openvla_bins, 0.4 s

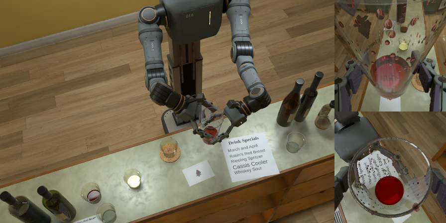R 168 44 1213, 82 45 36, -23 82 -52, 106. L 157 80 1267, -81 57 13, -43 -73 52, 70. Camera 2504, -8 -55 -83

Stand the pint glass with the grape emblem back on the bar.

128 128 129 128 128 128 168 128 128 128 128 128 128 141
